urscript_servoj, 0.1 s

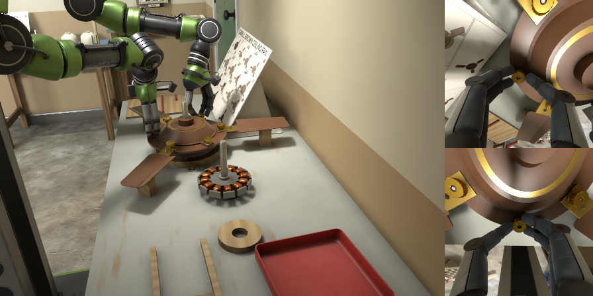R joints -38 -7 89 33 -65 112, 332 35 85, 1 -7 -100, 11 -99 7, 13, tips 0 -17 144, 12 13 146, -12 14 146. L joints -10 14 65 26 -104 47, 486 109 88, 6 4 -100, -80 -59 -7, 18, tips 0 20 145, 12 -16 147, -12 -15 146. Torso joints 833. Base. Camera 312 -995 526, 19 87 -45, 97 -23 -4
servoj([-0.6668, -0.1226, 1.5553, 0.5802, -1.1385, 1.9548]) # right
rq_move(228) # right
set_thumb([0.000, -0.017, 0.144]) # right
set_index([0.012, 0.013, 0.146]) # right
set_middle([-0.012, 0.014, 0.146]) # right
servoj([-0.1751, 0.2441, 1.1301, 0.4560, -1.8116, 0.8185]) # left
rq_move(218) # left
set_thumb([0.000, 0.020, 0.145]) # left
set_index([0.012, -0.016, 0.147]) # left
set_middle([-0.012, -0.015, 0.146]) # left
set_torso([0.833])
set_base([0.000, 0.000, 0.0000])

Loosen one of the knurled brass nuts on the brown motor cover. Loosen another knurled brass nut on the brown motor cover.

servoj([-0.6381, -0.0199, 1.4479, 0.6286, -1.5750, 1.3274]) # right
rq_move(255) # right
set_thumb([0.000, -0.006, 0.140]) # right
set_index([0.012, 0.005, 0.143]) # right
set_middle([-0.012, 0.007, 0.144]) # right
servoj([-0.1894, 0.2765, 1.0737, 0.3945, -1.8622, 0.6832]) # left
rq_move(219) # left
set_thumb([0.000, 0.022, 0.146]) # left
set_index([0.012, -0.011, 0.147]) # left
set_middle([-0.012, -0.014, 0.147]) # left
set_base([0.000, 0.000, -0.0005])
